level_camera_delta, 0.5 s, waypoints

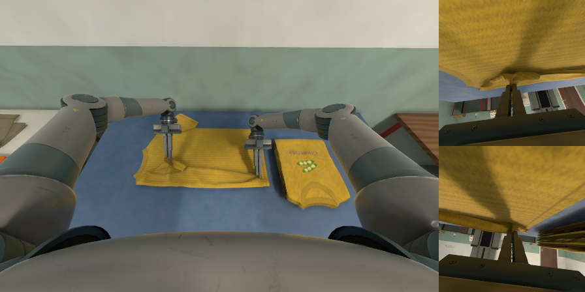R 192 677 292, 0 45 -89, 100 0 0, 3. L -260 654 369, 1 60 -80, 100 0 1, 5. Base. Head 0 56. Camera 718, 0 83 55, 100 0 0

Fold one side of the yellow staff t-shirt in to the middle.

R500506504494500500498 L500514510495500500497 B500500500 E501500
